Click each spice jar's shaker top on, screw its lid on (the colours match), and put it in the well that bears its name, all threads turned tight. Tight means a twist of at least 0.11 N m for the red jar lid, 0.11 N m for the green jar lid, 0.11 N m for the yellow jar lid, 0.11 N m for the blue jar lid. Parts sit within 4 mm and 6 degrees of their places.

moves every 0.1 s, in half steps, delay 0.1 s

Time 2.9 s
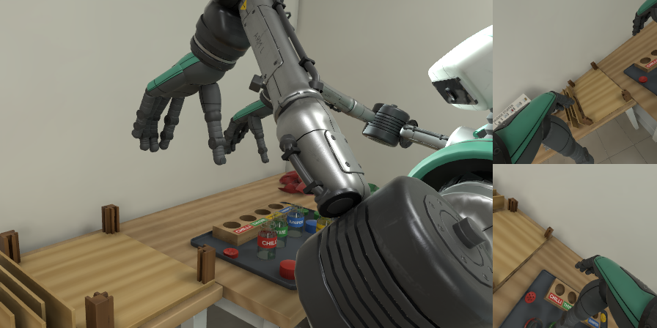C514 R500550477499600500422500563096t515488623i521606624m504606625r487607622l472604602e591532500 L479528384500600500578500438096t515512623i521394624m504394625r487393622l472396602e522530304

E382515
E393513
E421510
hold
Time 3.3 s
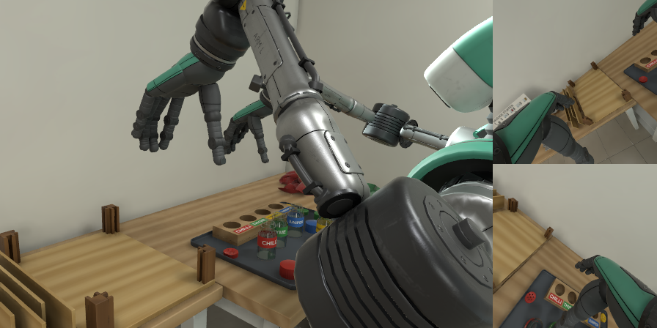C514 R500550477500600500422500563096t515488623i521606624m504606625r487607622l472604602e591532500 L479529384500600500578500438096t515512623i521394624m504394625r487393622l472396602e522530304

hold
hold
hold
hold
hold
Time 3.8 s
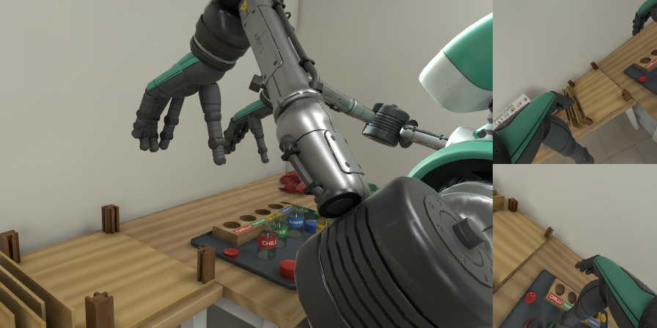C514 R500550477500600500422500563096t515488623i521606624m504606625r487607622l472604602e591532500 L479529384500600500578500438096t515512623i521394624m504394625r487393622l472396602e522530304

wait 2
Ri501500500r500494501l500499500
Ri502500500m501500500r500467498l502482507
Rm502500500r502439474l505451500
Ri502500500m502500500r502445453l507438474
Rr504470452l505457454
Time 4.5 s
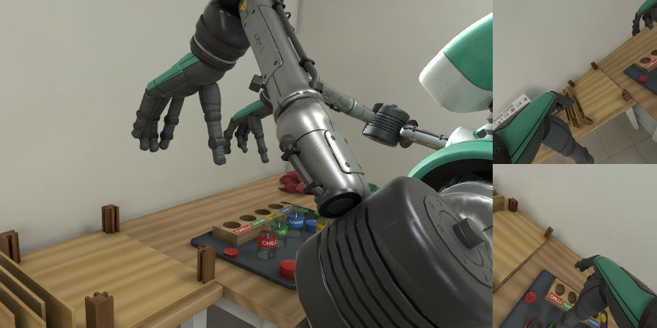C514 R500550477500600500422500563096t515488623i523605624m506606625r489546597l475554601e591532500 L479529384500600500578500438096t515512623i521394624m504394625r487393622l472396602e522530304

Rr502495472l503486462
Rr500500488l501500481
Rr500500495l501501493
R498510499t500505501i500492501m500495500
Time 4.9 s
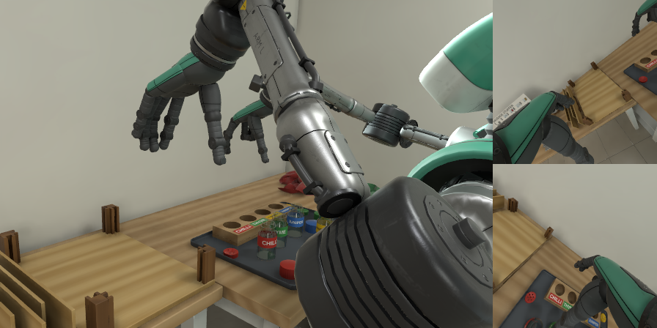C514 R500550477500600500422500563096t515488623i524605624m506606625r490540567l479539561e591532500 L479529384500600500578500438096t515512623i521394624m504394625r487393622l472396602e522530304

R495536493501502498500t500510501i500486501m500489500l500500498
R493568486t500511501i500486500m500488500
R488598480500504500500t500513500i500489500m500488500
R487618479500506500500t500512500i500488500m500488500
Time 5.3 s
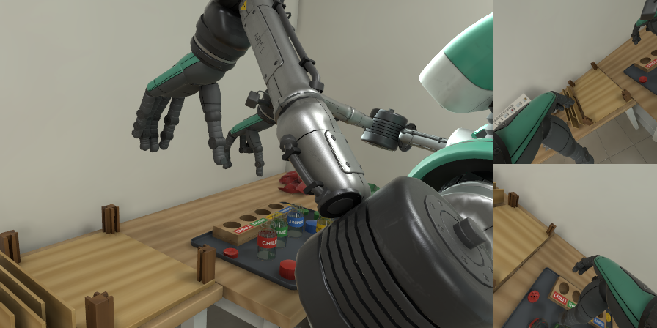C514 R498564474500600500423500564075t515500624i524589625m506593625r490540566l479539560e590537500 L479528384500600500578500438096t515512623i521394624m504394625r487393622l472396602e522530304

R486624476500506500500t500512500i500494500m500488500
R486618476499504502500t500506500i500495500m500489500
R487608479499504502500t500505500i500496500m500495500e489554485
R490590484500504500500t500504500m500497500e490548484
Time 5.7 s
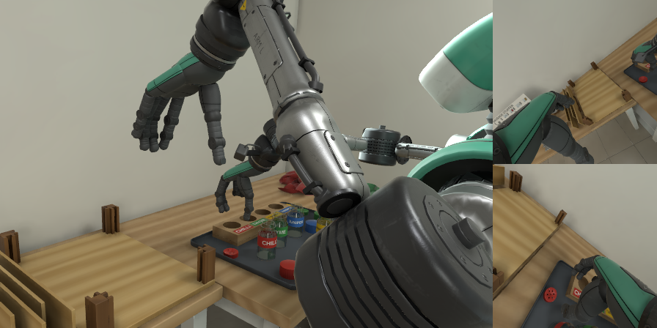C514 R495589469500600500426500567054t515511624i524581625m506580625r490540566l479539560e588549497 L479529384500600500578500438096t515512623i521394624m504394625r487393622l472396602e522530304

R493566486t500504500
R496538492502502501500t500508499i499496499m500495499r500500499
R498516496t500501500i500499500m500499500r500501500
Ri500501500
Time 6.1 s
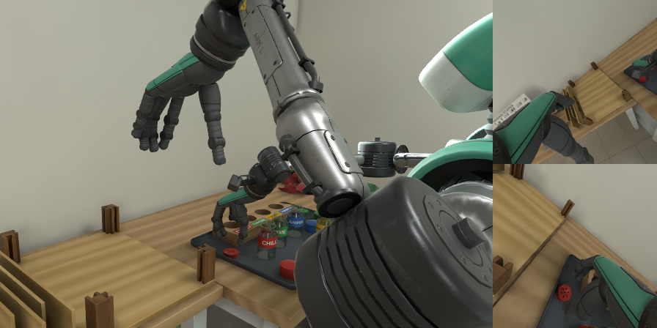C514 R494599467500600500427500568045t515517624i523577625m506577625r490540566l479539560e586553495 L479528384500600500578500438096t515512623i521394624m504394625r487393622l472396602e522530304

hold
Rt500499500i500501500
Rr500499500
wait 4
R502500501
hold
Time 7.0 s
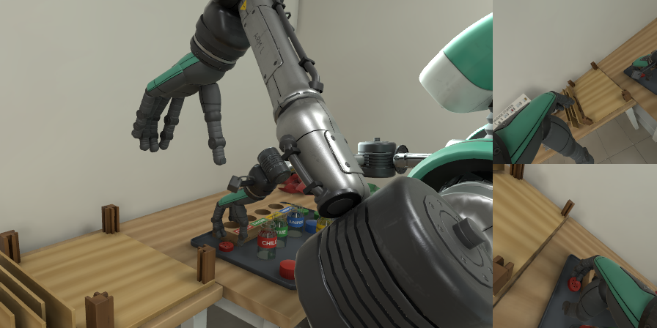C514 R494599467500600501427500568048t515515624i524578625m506578625r490540566l479539560e586553495 L479529384500600500578500438096t515512623i521394624m504394625r487393622l472396602e522530304

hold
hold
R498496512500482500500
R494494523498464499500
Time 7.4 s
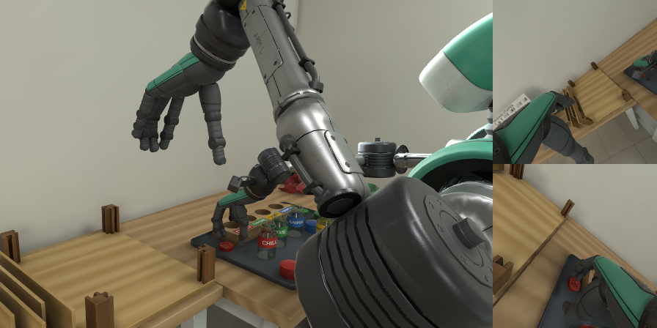C514 R494599469500600501421500561048t515515624i524578625m506578625r490540566l479539560e587553496 L479529384500600500578500438096t515512623i521394624m504394625r487393622l472396602e522530304

R492492535498448499500
R491492539499440502500
R493492533499450502500
R495494522499466502500
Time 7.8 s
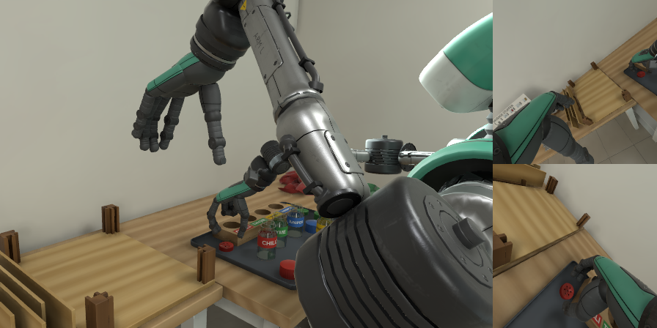C514 R492598476500600500405500531048t515515624i524578625m506578625r490540566l479539560e594552503 L479528384500600500578500438096t515512623i521394624m504394625r487393622l472396602e522530304

R497496510500482500500
R497500503500494500500
hold
hold
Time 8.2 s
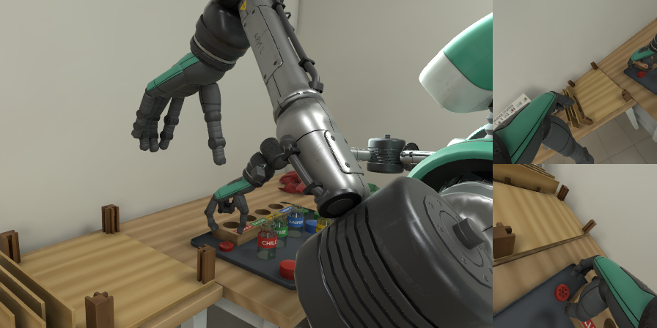C514 R492598477500600500403500523048t515515624i524578625m506578625r490540566l479539560e595552503 L479529384500600500578500438096t515512623i521394624m504394625r487393622l472396602e522530304

R503498500500498500500
hold
R500498500
hold
R500504500
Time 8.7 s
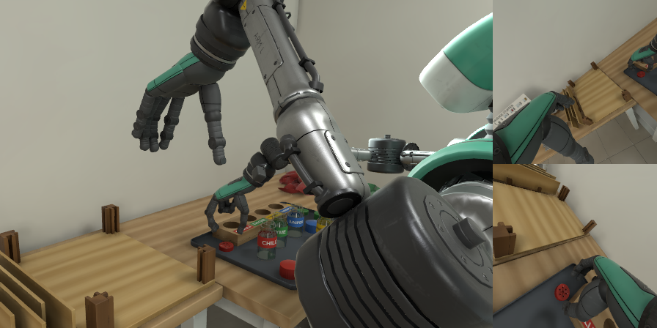C514 R492597477500600500402500522048t515515624i524578625m506578625r490540566l479539560e595552503 L479529384500600500578500438096t515512623i521394624m504394625r487393622l472396602e522530304

R500522500
R500540500
R500544500
R500538500
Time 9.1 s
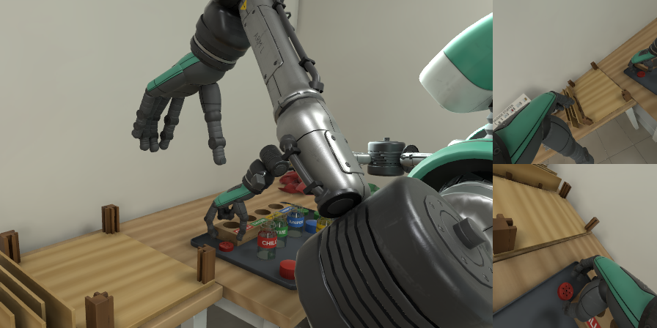C514 R492604477500600500402500522048t515515624i524578625m506578625r490540566l479539560e596555503 L479529384500600500578500438096t515512623i521394624m504394625r487393622l472396602e522530304

R500526500
R503516500
R500508500
R500502500
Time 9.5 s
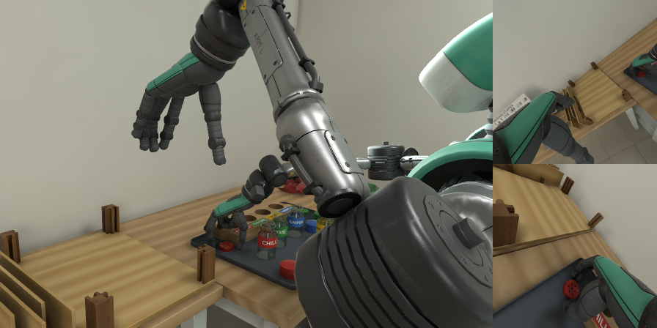C514 R492608477500600500402500522048t515515624i524578625m506578625r490540566l479539560e596557503 L479528384500600500578500438096t515512623i521394624m504394625r487393622l472396602e522530304

hold
hold
R500504500t500503500i500497500m500498500
Rt500508500i500492500m500492500
R500500500t500502500i500499500m500499500
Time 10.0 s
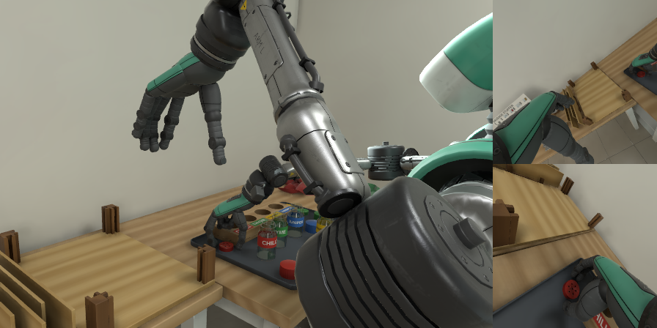C514 R491608477500600500402500522040t515519624i524574625m506573625r490540566l479539560e596557503 L479528384500600500578500438096t515512623i521394624m504394625r487393622l472396602e522530304

R500492500t500506500i500497500m500498500r500501498l500500499
R500470500t500506499i500497499m500498499r500500497l501500497
R504444498i500496500r500500497
R511420496t500499500i500501500m501500500r500500499l501500500
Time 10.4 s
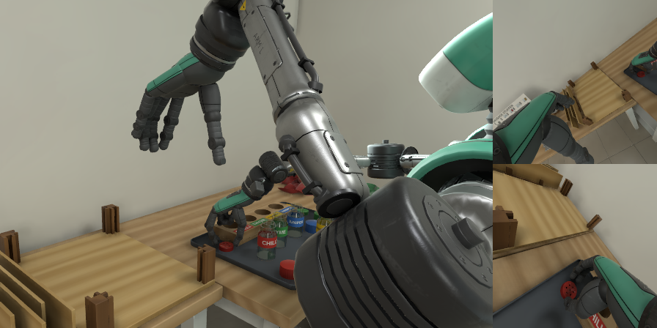C514 R492602477500600500402500522032t515525624i524572625m506572624r490540564l479539557e596554503 L479529384500600500578500438096t515512623i521394624m504394625r487393622l472396602e522530304

R511440496t500502501i500497501m500497501r500500503l500500503
R506476499i500496500r500500503
Rm500496500
Rt500503499l500500499
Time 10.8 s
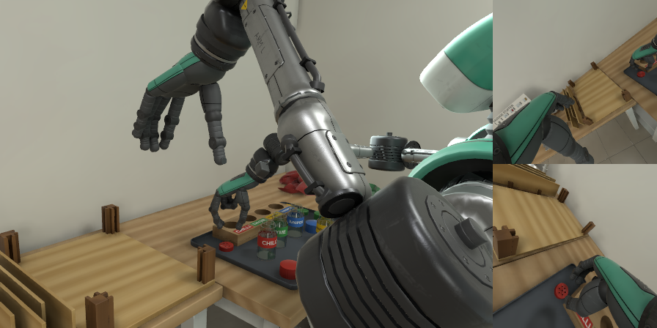C514 R493595477500600500402500522028t515526625i524569625m506569625r490540566l479539560e596551504 L479528384500600500578500438096t515512623i521394624m504394625r487393622l472396602e522530304

R500504500t500504499i500499500m500498499r500500499l500500499
R497520500t500499500i500502500m500502500
R496532502t500491500i500508500m500508500
R493534502t500487500i500510500m500510500r500500501l500500501
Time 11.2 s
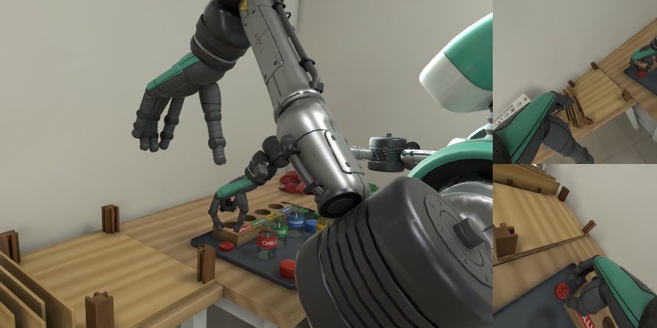C514 R493598477500600500402500522030t515526624i524571625m506571625r490540565l479539559e596552504 L479528384500600500578500438096t515512623i521394624m504394625r487393622l472396602e522530304

R493526502t500490500m500508500
R499514502
hold
hold
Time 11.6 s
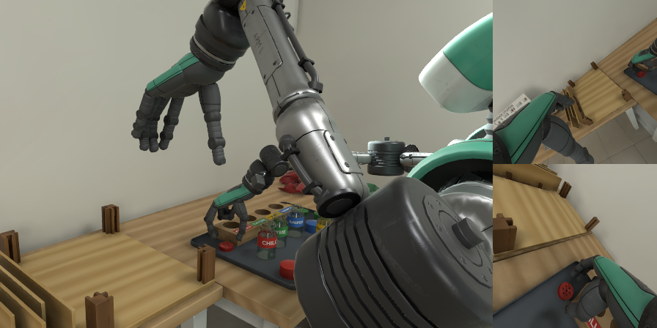C514 R492602477500600500402500522047t515516624i524578625m506578625r490540566l478539560e596554503 L479529384500600500578500438096t515512623i521394624m504394625r487393622l472396602e522530304

R500500500
hold
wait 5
R500498497
hold
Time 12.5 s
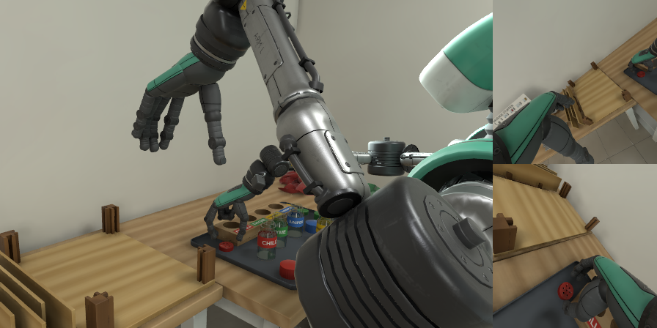C514 R492602477500600500402500522047t515516624i524578625m506578625r490540566l478539560e596554503 L479529384500600500578500438096t515512623i521394624m504394625r487393622l472396602e522530304

hold
R497514500
R496526499
R498530499
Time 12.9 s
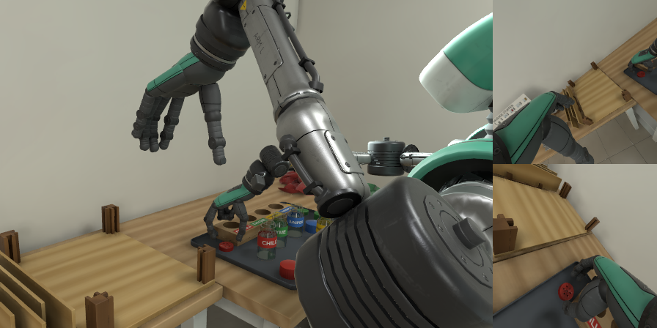C514 R491604477500600500402500522047t515516624i524578625m506579625r490540566l478539560e595555503 L479528384500600500578500438096t515512623i521394624m504394625r487393622l472396602e522530304

R500524500
R500518500
R500510500
hold
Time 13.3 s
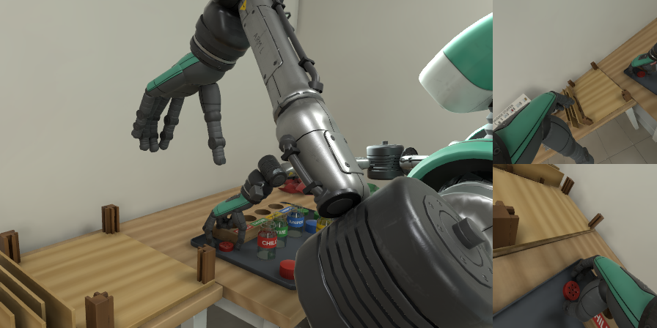C514 R491608477500600500402500522047t515516624i524578625m506578625r490540566l478539560e595557502 L479528384500600500578500438096t515512623i521394624m504394625r487393622l472396602e522530304

hold
hold
Rt500506500i500495500m500495500
Ri500490500m500489500
hold
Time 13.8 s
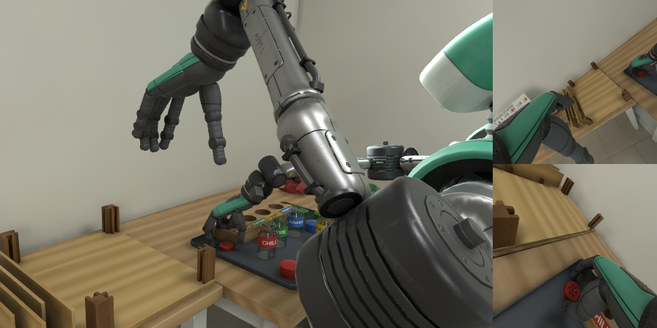C514 R491608477500600500402500522040t515519624i524574625m506574625r490540566l478539560e595557502 L479528384500600500578500438096t515512623i521394624m504394625r487393622l472396602e522530304

Rt500504500i500496500m500496500
Rt500500501i500497500
Rt500503500i500499500m500499500r500500499l501500499
Rt500506499m500497499r500500497l501500497
Rt500505499i500499500
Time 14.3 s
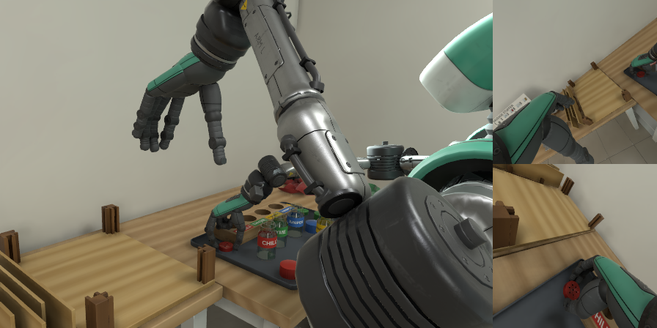C514 R491608477500600500402500522033t515521624i524569625m506569625r490540565l479539559e595557502 L479528384500600500578500438096t515512623i521394624m504394625r487393622l472396602e522530304

R500502500t500507499i500497500m500495499r500500497l500500497
R502496501t500506499r500500497l500500497
R503480500r500500497
R501458498r500500497l500501498
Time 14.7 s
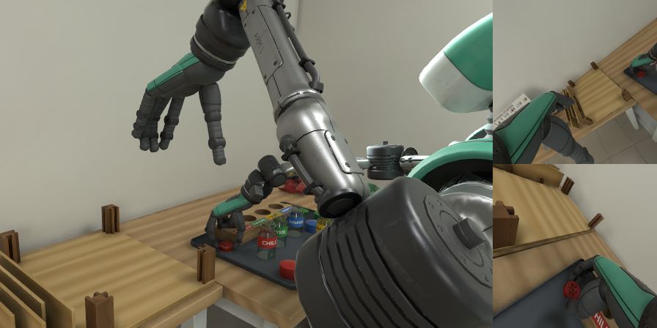C514 R491607477500600500402500522031t515522624i524568625m506569625r490540561l479539555e595556503 L479529384500600500578500438096t515512623i521394624m504394625r487393622l472396602e522530304

R505430497
R515404494
R536396488t500506499r500501499l500501499
R559410479
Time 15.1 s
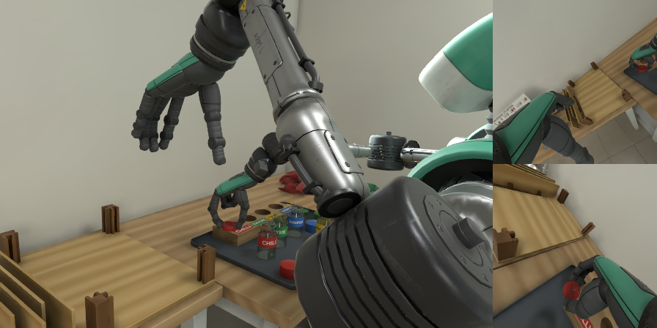C514 R495589475500600500402500522031t515522624i524567625m506568625r490540559l479540554e597548505 L479529384500600500578500438096t515512623i521394624m504394625r487393622l472396602e522530304

R578440471
R586476468r499501499
R575502472500502500500
R553514479
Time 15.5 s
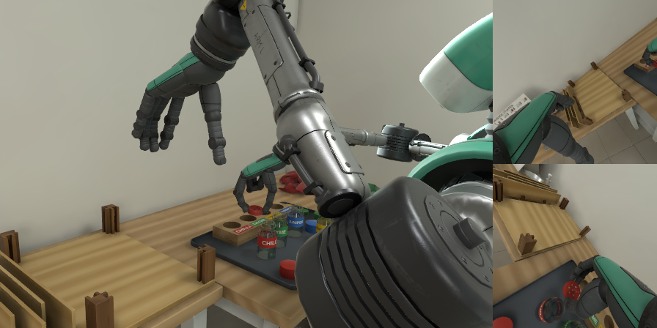C514 R513581468499600500403499523031t515522624i524567625m506568625r490541558l478541553e606545511 L479528384500600500578500438096t515512623i521394624m504394625r487393622l472396602e522530304

R533514488
R515508494
hold
hold
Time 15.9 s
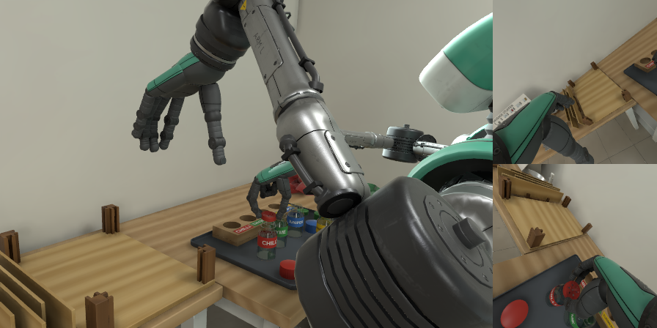C514 R516583467500600500403500523031t515522624i524567625m506568625r490541558l478541553e609546512 L479528384500600500578500438096t515512623i521394624m504394625r487393622l472396602e522530304

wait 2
R500506500
R499512502
R499514502
R500514500
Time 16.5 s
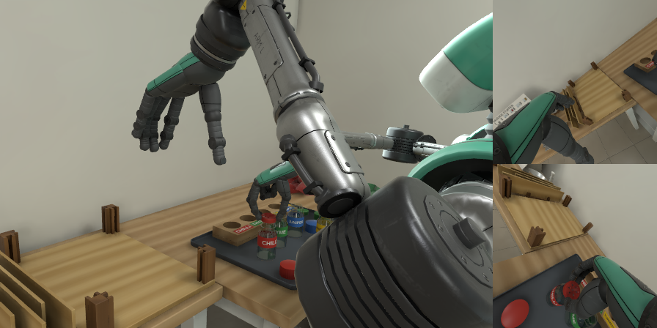C514 R515585467500600500403500523031t515522624i524567625m506568625r490541558l478541553e609547512 L479528384500600500578500438096t515512623i521394624m504394625r487393622l472396602e522530304

R502514501
R502512501
hold
R501502498
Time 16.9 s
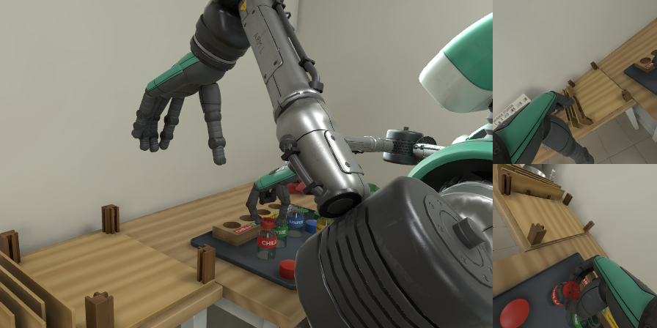C514 R515587468500600500403500523031t515522624i524567625m506569625r490541558l478541553e609548512 L479528384500600500578500438096t515512623i521394624m504394625r487393622l472396602e522530304

hold
hold
hold
hold
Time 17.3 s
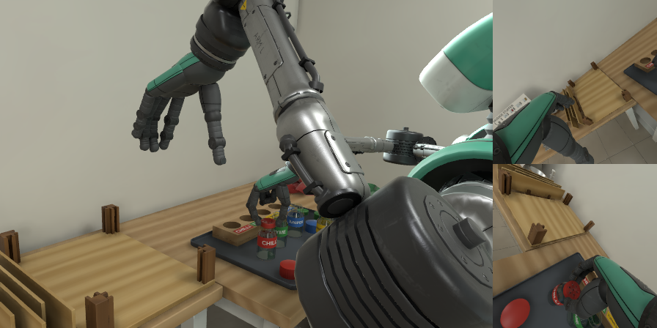C514 R515588467500600500403500523031t515522624i524567625m506569625r490541558l478541553e609548512 L479528384500600500578500438096t515512623i521394624m504394625r487393622l472396602e522530304

R500502500
hold
hold
hold
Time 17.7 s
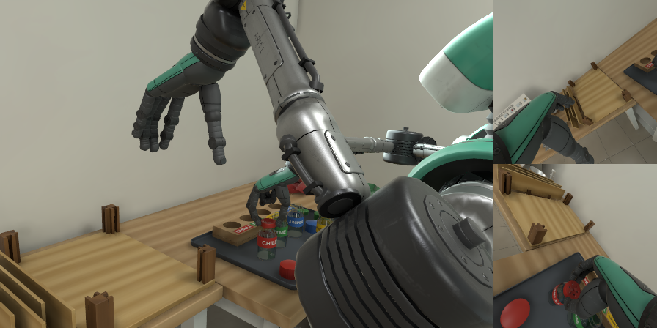C514 R515588467500600500403500523032t515521624i524567625m506569626r490541558l478541553e609548512 L479528384500600500578500438096t515512623i521394624m504394625r487393622l472396602e522530304

Rt501503500m500498500
Rt501500500i500499500m500499500
R500500500t500499500i500501500m500501500
R500498500t500498500i500502500m500502500
R500484500t500498500i500503500m500503500
R497472500t500497500i500503500m500503500
R487474503t500496500i500508500m500506500r500500502l500499502
